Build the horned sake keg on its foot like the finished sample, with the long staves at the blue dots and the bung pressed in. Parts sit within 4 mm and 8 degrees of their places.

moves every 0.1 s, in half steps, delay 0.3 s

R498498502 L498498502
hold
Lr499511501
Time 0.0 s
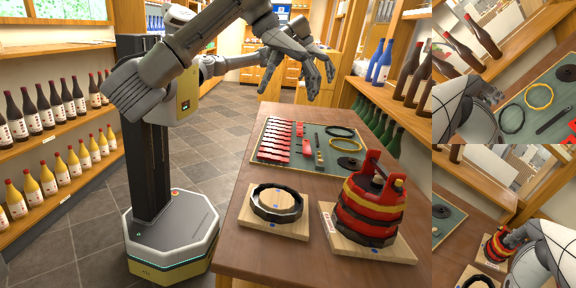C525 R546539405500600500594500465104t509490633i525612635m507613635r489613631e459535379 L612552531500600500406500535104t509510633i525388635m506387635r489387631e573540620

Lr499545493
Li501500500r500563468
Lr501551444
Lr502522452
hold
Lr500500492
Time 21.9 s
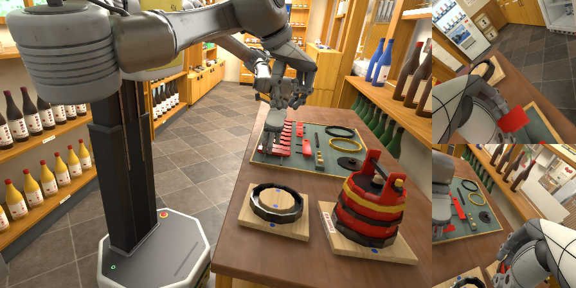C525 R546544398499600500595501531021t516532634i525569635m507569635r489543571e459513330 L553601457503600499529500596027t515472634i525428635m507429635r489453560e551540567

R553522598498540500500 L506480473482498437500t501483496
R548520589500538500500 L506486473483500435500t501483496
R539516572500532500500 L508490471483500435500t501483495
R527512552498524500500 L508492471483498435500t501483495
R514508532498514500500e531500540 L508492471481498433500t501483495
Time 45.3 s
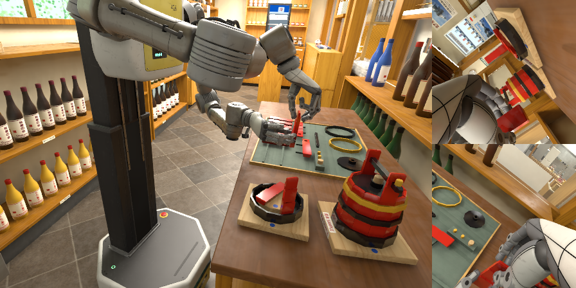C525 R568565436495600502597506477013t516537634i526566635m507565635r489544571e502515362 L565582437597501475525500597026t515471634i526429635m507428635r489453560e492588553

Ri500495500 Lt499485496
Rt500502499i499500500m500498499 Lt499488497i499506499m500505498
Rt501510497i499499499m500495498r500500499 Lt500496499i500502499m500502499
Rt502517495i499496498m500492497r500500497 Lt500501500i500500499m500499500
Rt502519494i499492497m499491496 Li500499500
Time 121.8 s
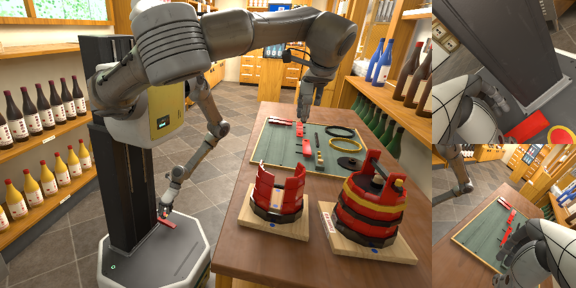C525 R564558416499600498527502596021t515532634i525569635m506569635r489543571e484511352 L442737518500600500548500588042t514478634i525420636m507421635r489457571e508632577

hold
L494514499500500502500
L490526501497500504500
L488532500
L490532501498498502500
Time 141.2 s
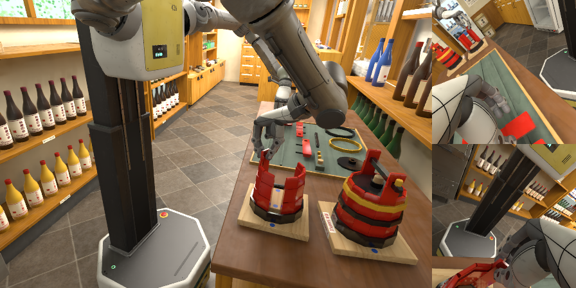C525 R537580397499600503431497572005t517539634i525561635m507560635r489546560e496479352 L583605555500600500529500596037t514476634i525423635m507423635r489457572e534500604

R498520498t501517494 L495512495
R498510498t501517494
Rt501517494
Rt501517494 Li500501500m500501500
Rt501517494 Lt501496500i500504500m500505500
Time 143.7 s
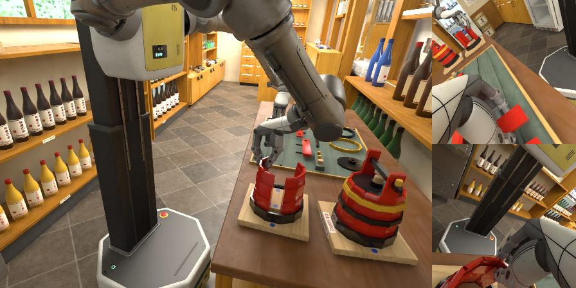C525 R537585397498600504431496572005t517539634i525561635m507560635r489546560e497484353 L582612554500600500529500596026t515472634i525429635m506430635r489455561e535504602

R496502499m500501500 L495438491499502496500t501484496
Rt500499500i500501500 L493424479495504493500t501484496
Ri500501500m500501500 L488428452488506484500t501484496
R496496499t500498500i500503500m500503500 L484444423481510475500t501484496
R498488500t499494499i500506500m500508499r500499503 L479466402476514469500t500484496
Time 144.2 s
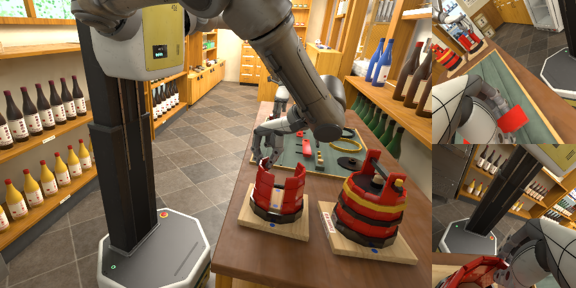C525 R537586397498600504431496572009t516537634i525562635m507561636r489546560e497484353 L582602553502600499530500595026t515472634i525429635m506430635r489454560e533499604

R498476500r500499506 L477482390473516464500t500484496
R498460500t500497500m500504500r500499506 L475488386471516462500t500484496m500508498
R498446500r500499506 L475490386471516462500t500484496
R499432504r500499505 L475490386471516464500t500484496m500508497
R505424511500502500500 L475490384469516461500t500484496
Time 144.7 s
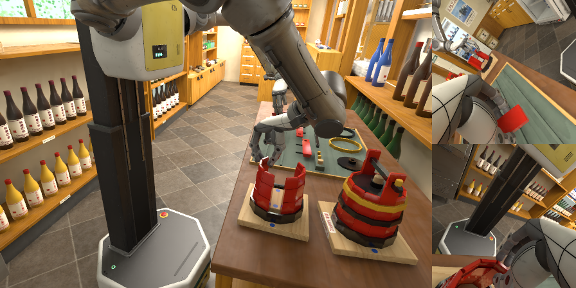C525 R537582397498600504431496573021t516532634i525568635m507569635r489545565e496483352 L579591529526594479542509591026t515472634i525429635m506430635r489454560e529493607

R522424529498504500500e511454524 L477492384469516461500t500484496
R539434552498508500500 L479492386471516462500t500484496
R557452572496510499500 L481492384471516462500t500484496
R567468584496510497500 L481494384471516462500t500484496
R571476588496512497500 L479494384471516462500t500484496
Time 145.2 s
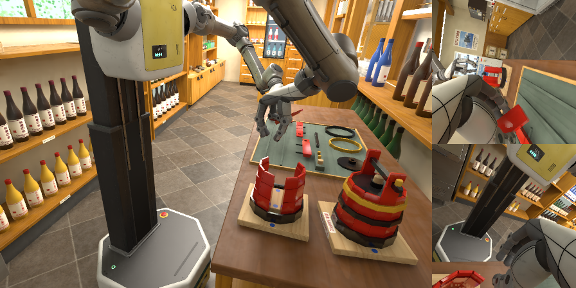C525 R540564402499600503433497574021t515532634i525569635m507569635r489544571e495471353 L574588497549572451558514580026t515472634i526429635m507430635r489454560e527512607

R569476588496512497500 L480494382471516462500t500484496
R562478581497510496500e548504575 L480494382471516462500t500484496
R555480572497510496500 L479492384471516462500t500484496
R541484556499508496500 L480494390473514464500t500484496
R527490538498506498500 L485494401476512469500t500484496e494578408
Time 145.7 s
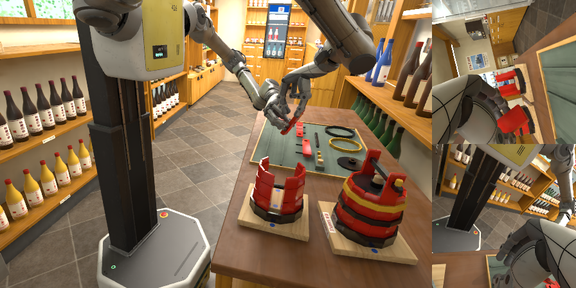C525 R559556424500600499441500580021t515532634i525569635m507569635r489544571e507469370 L570585466559536428574510567026t515472634i526429635m507430635r489454560e524544595

R512494518 L487496419481510475500t500484496e500554423
L490496442488508482500t500484496e500536441
R498498500 L492496469493504491500t500484496e501520466
Lt500484496e502506486
Lt500484496
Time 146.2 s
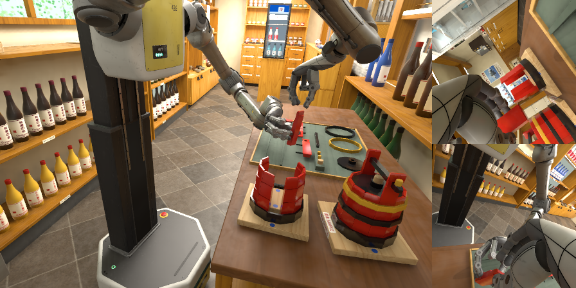C525 R568553435501600497445503583021t515532634i525569635m507569635r489544571e514470382 L567582440556503417583501556026t515472634i526429635m507430635r489454560e521568573

Lt500484495
Lt500484495
Lt500484496
R497498496 Lt500484496
Lt500484496
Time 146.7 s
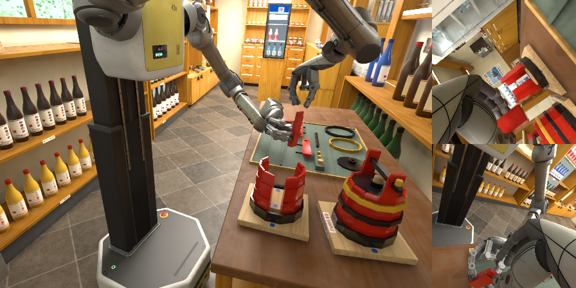C525 R568553435501600497445503583021t515532634i525569635m507569635r489544571e514470382 L566582438555500417583501555026t515472634i526429635m507430635r489454560e520570569

Lt500484496
Lt500484496
Lt500484496
Lt500484496
R496506499 Lt500484496
R500520500499498504500 Lt500484496
R502532500499498508500 Lt500484496
R502538502497498508500 Lt500484496
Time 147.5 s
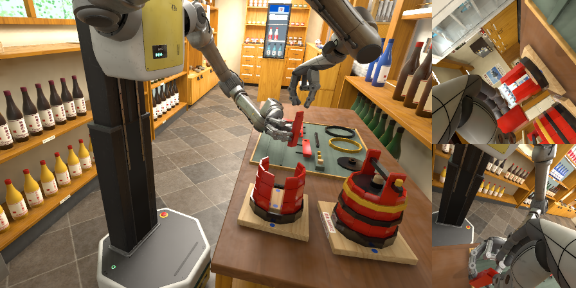C525 R568553435501600497445503583021t515532634i525569635m507569635r489544571e514470382 L566582438555500417583501555026t515472633i526429635m507430635r489454560e521570569

R500538500t501503500i500498500m500496500 Lt500484496
R496534499t501505500i500496500m500495500 Lt500484496
R496522497i500496500m500495500 Lt500484496
R494510499500500500500t501504500i500496500m500495500 Lt500484496
Rt501504500i500496500m500495500 Lt500484496
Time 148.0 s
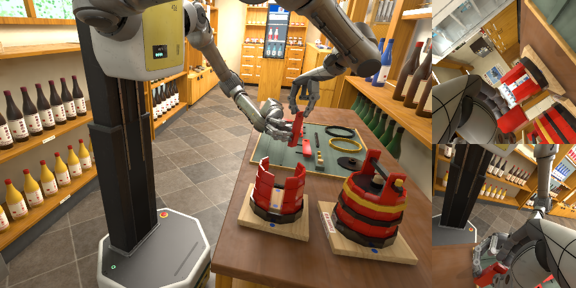C525 R569562435496600496444501583020t516533634i525568635m507568635r489544571e517477386 L567582438555500417583501555026t515472633i526429635m507430635r489454560e521570569

R496498499t501504500i500496500m500494500 Lt500484496
Rt500499500i500495500m500500499 Lt500484496
Ri500495500 Lt500484496
Rt501506498i500499499m500496498 Lt500492498i500504499m500504498
Rt502514496i499497498m499492498r500500498 Lt500501500i500500501m500501500
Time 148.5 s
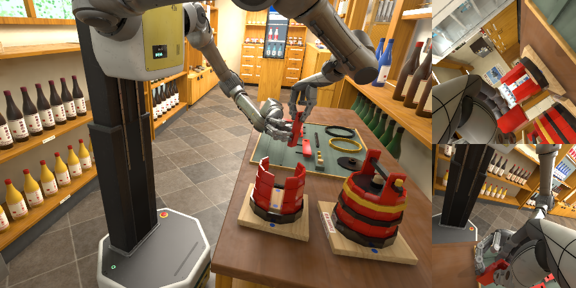C525 R569565435496600496444501583008t516538635i526562635m507561636r489544571e517479386 L566582438555500417583501555026t515472633i526429635m507430635r489454560e521570569

Rt502520494i498495497m499491497r500500497 Li500499500m500499500
Rt502519494i498493497m499490496r500500497
Rt502518494r500500497 Lt500500499i500499500m500499500
Rt502517494i499492497r500500497 Lt500501500i500499500m500499500
Rt501517494r500500497 Lt499504500i500495500m500495500r500500501
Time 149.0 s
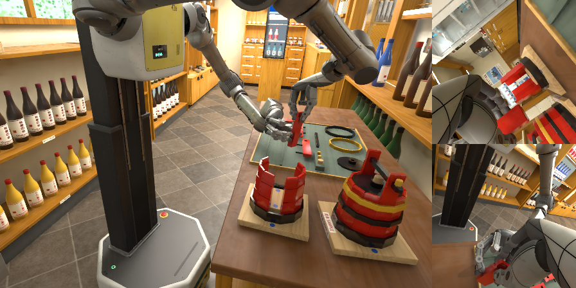C525 R569565435496600496444501583006t517539634i526561635m507560636r489544569e517479386 L566582438555500417583501555029t515474634i526428636m507429635r489454560e521570569

Rt501517494r500501497 Lt499506501i500493500m500492500r500502505
Rt501517494r500501497 Lt499504501i500495500m500494500r500503507
Rt501517494r500501497 Lt500501500r500502507
Rt501517494m499490495 Lt500499500r500501506
Rt501517494r500501498 Lr500500504
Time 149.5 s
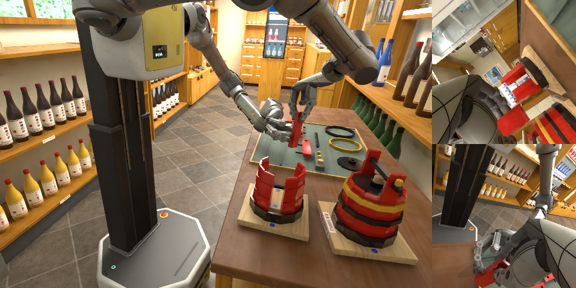C525 R569565435496600496444501583005t517539634i526561635m507560636r489544564e517479386 L566582438555500417583501555039t514478634i526422635m507423636r489454562e521570569

R503498490t501517494 L491498507
R513498476t501517494r500501499 L481498524
R511500461500512500500t501517494 L477500549504498503500
R500504452500532498500t501517494 L482500576509496509500
R487506448500550498500t501517494 L491502598515492520500
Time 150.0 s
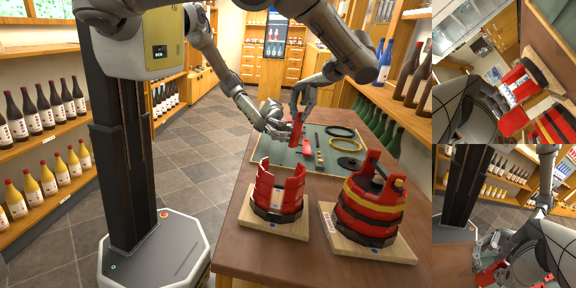C525 R569565435496600496444501583005t517539634i526561635m506560636r489546560e517480386 L566582438555500417583501555042t514479634i526420635m507420636r489457571e520570570

R476508450498562498500t501517494e454472421 L505502612522488529500
R470508456499566496500t501517494 L516504617525486536500
R467508457499568496500t501517494m500489494 L524504620527484538500
R467508457501566496500t501517494 L524504618527484536500
R467510457501566496500t501517494 L524506618527484536500
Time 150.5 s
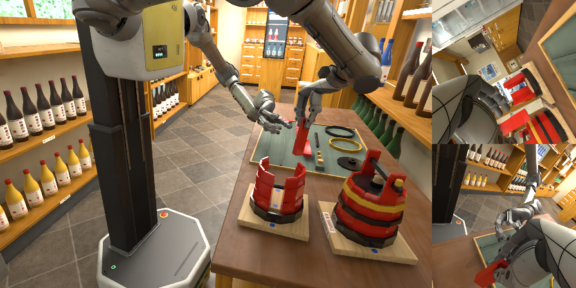C525 R569567423496600496473502596005t517539634i526561635m506560636r489546560e511477372 L564583460559517421580505560042t514478634i526420635m507420636r489457571e516559589

R467510457500566498500t501517494m499490495 L525506616527484536500
R467508457498566498500t501517494 L527506615527484536500
R470512456499564496500t501517494 L526506619529484536500
R472522452499560496500t501517494 L527506617527484536500
R480528451500546498500t501517495 L529506617527484538500
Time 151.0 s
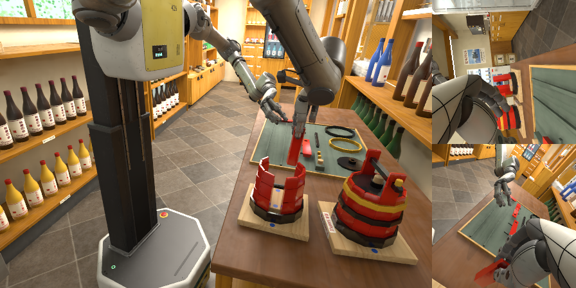C525 R561570412497600498535503594005t517539634i526561635m507560635r489546560e495469354 L570587493556555439566514573042t514478634i526420635m507420636r489457571e518528608

R490530458500526498500t501517495 L529508617529484538500
R496524471t501517494 L531510617529484536500
R498510486498502500500t501517494m499489495 L529510617529484536500
Rt501517494 L528510619529484538500
Rt501517494 L528510619529484538500
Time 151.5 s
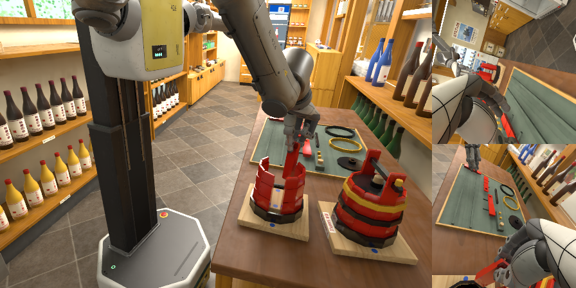C525 R555576400497600499573503568005t517539635i526561635m507560635r489546560e485468346 L577590525539585464550514586042t514478634i526420635m507420636r489457571e522500612

Rt501517494m499489494 L526518608528486534500
Rt501517494 L522532594524488531500
Rt501517494 L515544567519492523500
R498500500t501517494 L507548535513496512500
Rt501517494 L500538512505500505500
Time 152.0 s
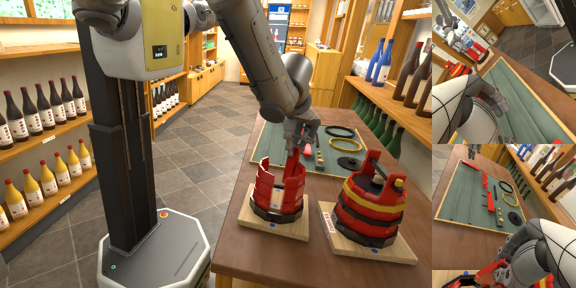C525 R555577399497600498574503567005t517539635i526561635m507560636r489546560e485469346 L584594558511599491533505594042t514478634i526420635m507420636r489457571e526494609

Rt501517494i498493498 L498518500
Rt501517494
Rt501517494
Rt501517494
Rt501517494
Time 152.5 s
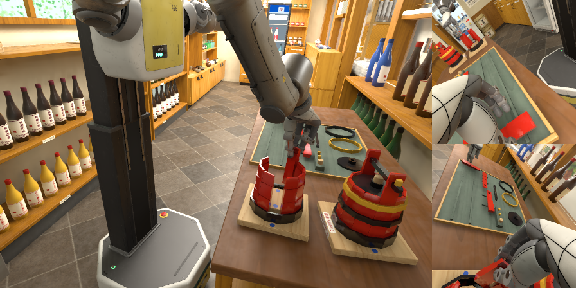C525 R556578399497600498574503568005t517539635i526561635m508559635r489546560e485469346 L587604568500600499529501596042t514478634i526420635m507420636r489457571e531503606

Rt501517494
R498498502t501517494
Rt501517494
R498498500t501517494
Rt501517494
Rt501517494
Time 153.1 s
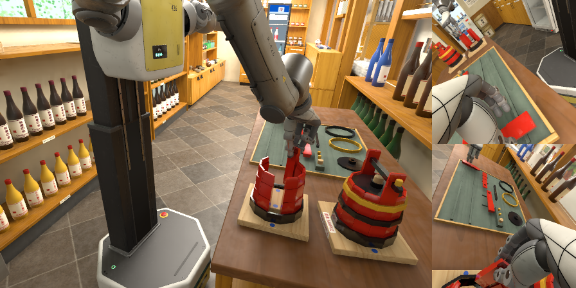C525 R556578399497600498574503568005t517539635i525561635m508559635r489546560e485469346 L587604568500600500529500596042t514478634i526420635m507420636r489457571e531503606

Rt501517494 L496500499
R497506494502498498500t501517494 L496510497
R497514490t501517494 L496520497
R498518488500498498500t501517494 L496524497
R499516494500498498500t501517494 L496522499
R498516498t501516494m498488494 L496520499
R496518499t501516494 L498516500t500498500i500502500m500502500
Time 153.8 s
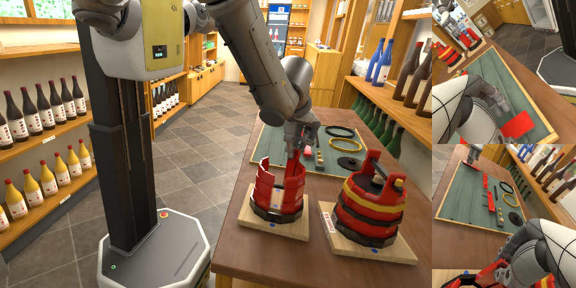C525 R556579398498600499573502568005t517539635i525561635m508559635r489546560e484472344 L586606568500600500529500596042t514478634i526420635m507420636r489457571e531505605

R496522499t501517494 Lt501495500i500505500m500506500
R496522499t501517494 Li500505500
R496516497t501517494i499494498m500489494 Lt501496500i500505500m500506500
Rt501517494 Lt501496500i500505500m500506500
Rt500517494 Lt501496500i500505500m500506500
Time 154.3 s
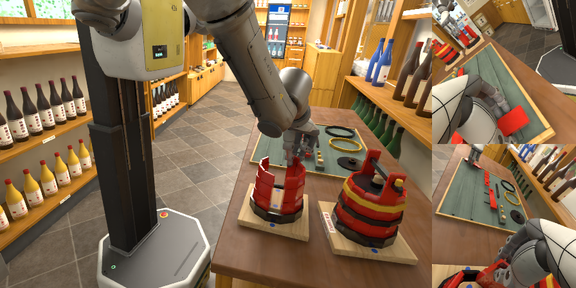C525 R556584397499600499572502569005t517538634i525560635m506559635r489546560e485477343 L586611568500600500529500596038t514476634i526423635m507423636r489457571e532508604

Rt500517494 Lt500499500i500501500m500501500
Rt500517494 Lt501493498i499503499m499503498
Rt500517494 Lt501486496i499506498m499506497r500500497
Rt500517494 Lt502482495i499508497m499509496
Rt500517494 Lt501483496i499508498m500508497r500500497
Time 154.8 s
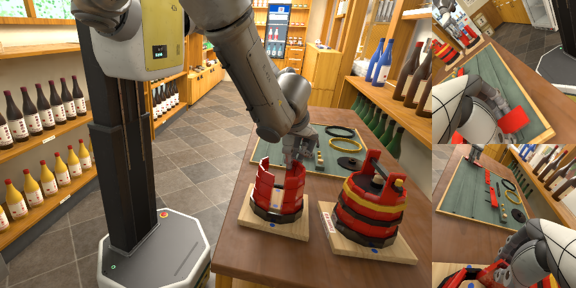C525 R556586397499600499572502569005t517538634i525560635m508559635r489546560e485479343 L586611568500600500529500596029t514474635i526428636m507429636r489457571e532508604

Rt500513496i499496498m499492496 L496494499t501483496m500509497r500500497
Rt500504499i500499500m499497499 L496480499t501483496r500500497
Rt500499500i500501500m500501500 L496460497t501483496r500500497
L497436490498500498500t501484496r500499497
Ri500501500 L493424479495502493500t501484496r500499497
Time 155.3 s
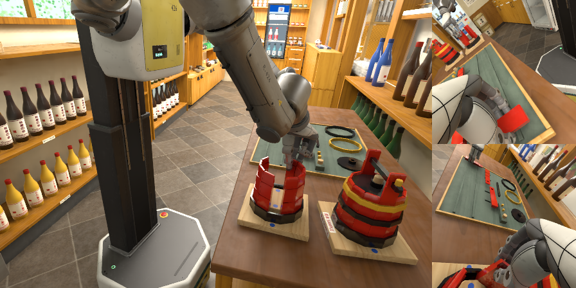C525 R556586397499600499572502569005t517538634i525560635m508559635r489546560e485479343 L586611568500600500529500596026t515472634i526429635m507429635r489456567e532508604

R498498500t500499500i500501500m500501500 L489430450490506485500t501484496r500499497
R498496500t500497500i500503500m500503500 L480446423483510478500t501483496i499508498r500499498
R498486500t499494500i500507500m500509500r500499503 L477464400477512473500t501483496r500499499
R498474500r500499506 L477480390474514468500t501483496r500498499
R498456500t500498500r500499506 L475488386474514466500t500483496
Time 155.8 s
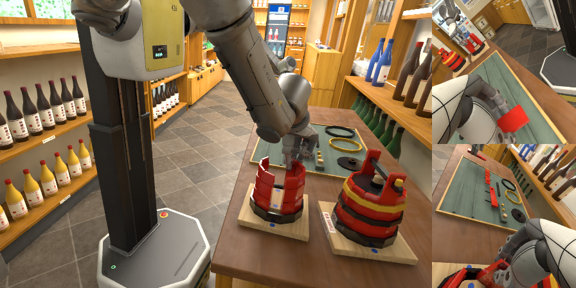C525 R556586397499600499572502569009t516536635i525562636m508561635r489546560e485479343 L585596562506600496531501595026t515472634i526429635m507429635r489455562e528496608

R498442500500498500500m499501500r500499506 L475490386474514466500t500483496e497528504
R499426506500492500500t500501500r500499505 L475490384472514466500t500483496
R502420516500482500500r500499504 L475490384473514464500t500483496
R509426536500464500500r500499502 L475492386473514464500t500483496
R513440552500446502500 L477492386472514466500t500483495m500508497
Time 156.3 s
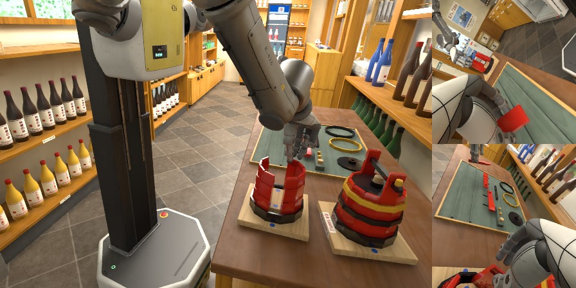C525 R556578397499600499572502569022t515531635i526569636m507570635r489545567e483471344 L581591533531591474544510589026t515472634i526429635m507429635r489453560e525496610

R518458561500436502500 L477494384472516466500t500483495
R520472563500432500500 L478494382475516464500t500483495
R518482563500432500500 L478494382475514464500t500484496
R517482565500432500500 L478490382472514466500t500484496
R517480565500432500500 L477492384474514466500t500484496
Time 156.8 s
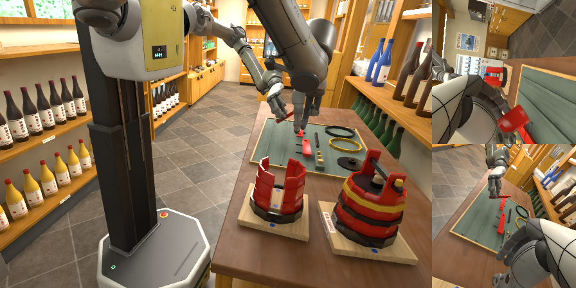C525 R559561408499600498542502591021t515532635i525569636m507569635r489543571e488462351 L576588501551569448560515579026t515472634i526429635m507429635r489453560e523516609

R515480565500434500500 L477494384474514466500t500484496
R516482561498436500500 L480494382474514466500t500484496
R515484554498442500500 L480494382474514466500t500484496
R510488544500454502500 L481494388476514469500t500484496
R506490531500468502500 L481494401480512471500t500484496
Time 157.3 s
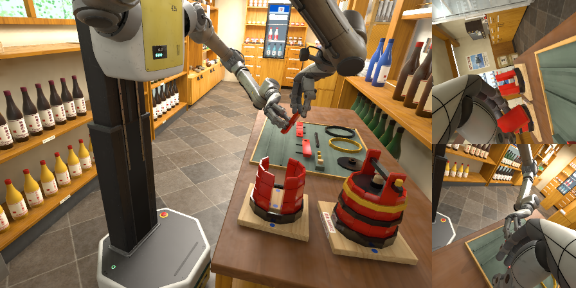C525 R565556425501600498480502598021t515532635i526569636m507569635r489543571e505467367 L571585469560537429573510567026t515472634i526429635m507429635r489453560e522547595

R500494514500482500500 L485494419483510476500t500484496
L488496442488508482500t500484496
L490496466493504491500t500484496
L496498487498502498500t500484496
Lt500484496
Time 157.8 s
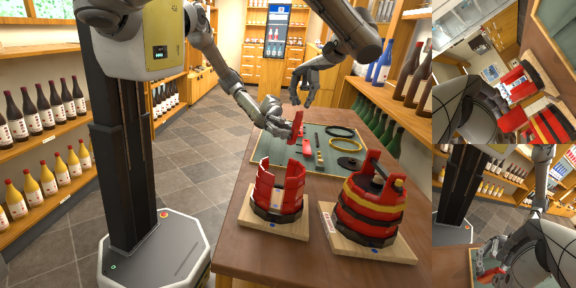C525 R568553435501600498445503583021t515532635i525569636m507569635r489543571e514471381 L567582442557504418582502557026t515472634i526429635m507429635r489453560e520569572

Lt500484496
R498498500 Lt500484496
L496498499t500484496
Lt500484496
L496498501t499484496
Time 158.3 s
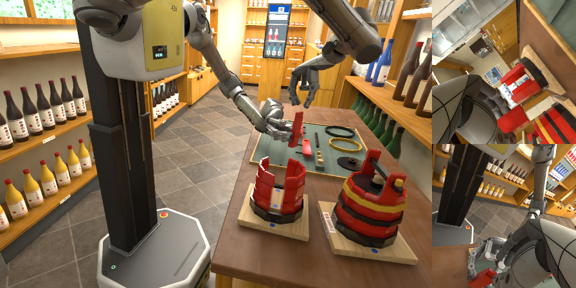C525 R568553435501600498445503583021t515532635i525569636m507569635r489543571e514471382 L566582438555500416584500555026t515472634i526429635m507429635r489453560e520572568

Lt499484496
Lt499484496
Lt499484496
Lt499484496
R496506499 Lt499484496
R498520500498500502500 Lt499484496
R498532500 Lt499484496
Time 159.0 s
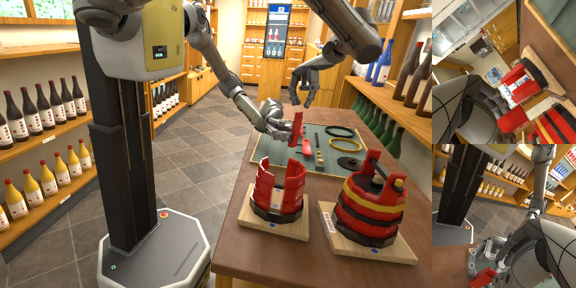C525 R568553435501600498445503583021t515532635i525569636m507569635r489543571e514471382 L566582438555500416584500555026t515472634i526429635m507429635r489453560e520571569

R498538502 Lt499484496
R496538501500498502500t501505500i500496500m500497500 Lt499484496
R496534499t501506500i500495500m500495500 Lt499484496
R496524497t501506500i500494500m500495500 Lt499484496
Rt501506500i500494500m500495500 Lt499484496
